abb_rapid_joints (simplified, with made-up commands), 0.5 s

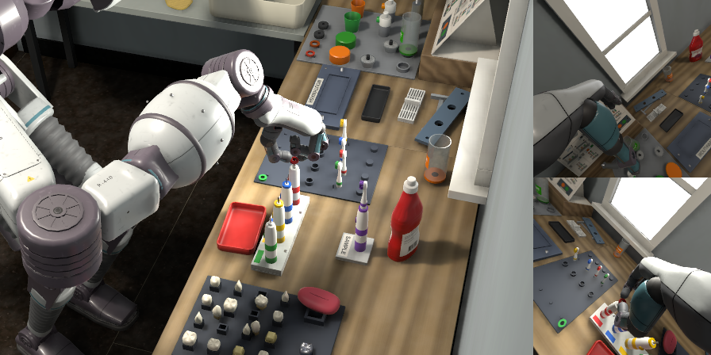R joints 118 25 -90 121 50 -74 64, 608 144 123, 0 -2 -100, 80 60 -1, 2, tips 24 40 134, 27 71 136, 9 55 81. L joints 20 66 56 113 77 -97 3, 513 652 318, 0 0 -100, -100 0 0, 119, tips 21 13 152, 30 -130 154, 6 -130 154. Torso joints 290. Camera 1278 -934 1269, -41 60 -68, 83 55 -2
T_ROB_R: MoveAbsJ [117.7,25.0,-90.3,121.2,49.5,-73.7,63.8], v10, fine, tool0;
T_ROB_R: g_MoveTo 2.3;
T_ROB_R: Set_thumb [23.9,40.3,133.9];
T_ROB_R: Set_index [27.4,71.2,136.0];
T_ROB_R: Set_middle [8.9,54.9,81.2];
T_ROB_L: MoveAbsJ [20.3,65.6,55.9,113.3,76.9,-96.6,2.7], v10, fine, tool0;
T_ROB_L: g_MoveTo 119.0;
T_ROB_L: Set_thumb [21.4,13.5,151.9];
T_ROB_L: Set_index [29.9,-129.6,153.6];
T_ROB_L: Set_middle [5.7,-130.1,154.5];
Set_torso [289.9];

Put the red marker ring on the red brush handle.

T_ROB_R: MoveAbsJ [117.3,25.0,-91.4,121.0,48.3,-72.8,64.3], v30, fine, tool0;
T_ROB_R: g_MoveTo 0.5;
T_ROB_R: Set_thumb [25.1,45.0,131.3];
T_ROB_R: Set_index [28.1,66.5,133.8];
T_ROB_R: Set_middle [8.8,54.4,81.8];
